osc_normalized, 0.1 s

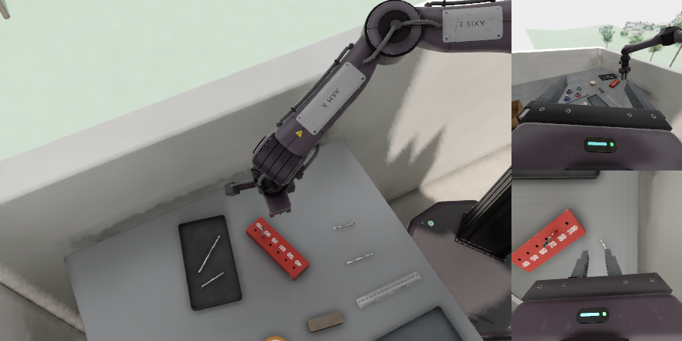R 387 -618 885, -16 -6 -99, -71 -68 15, 30. L 476 104 1210, 30 -95 -7, -95 -30 -2, 110. Camera 830 -417 1867, -44 -24 -87, -46 89 -1

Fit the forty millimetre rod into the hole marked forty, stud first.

[-0.024, -0.016, -0.014, 0.115, 0.046, 0.216, 0.45, 0.000, 0.000, 0.000, 0.000, 0.000, 0.000, -1.00]
